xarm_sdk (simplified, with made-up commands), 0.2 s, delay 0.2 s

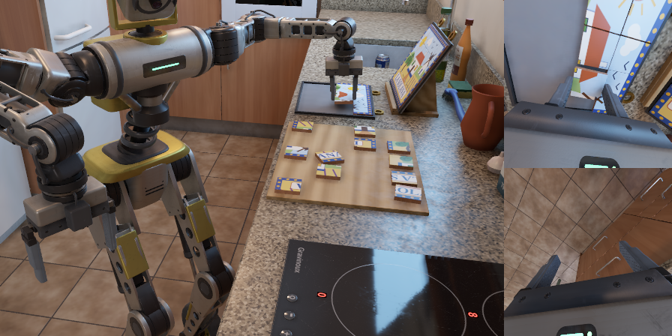R 410 -397 72, 0 0 -100, 0 100 0, 110. L 180 617 38, 7 5 -100, 80 60 9, 55. Base. Camera 1072 -652 584, -63 62 -47, 69 72 1
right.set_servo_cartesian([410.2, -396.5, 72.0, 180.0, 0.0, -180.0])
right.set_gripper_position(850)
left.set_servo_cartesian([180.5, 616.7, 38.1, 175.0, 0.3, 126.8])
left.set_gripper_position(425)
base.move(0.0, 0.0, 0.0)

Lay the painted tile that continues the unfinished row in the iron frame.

left.set_servo_cartesian([180.5, 618.6, 25.8, 175.0, 0.3, 126.7])
left.set_gripper_position(378)
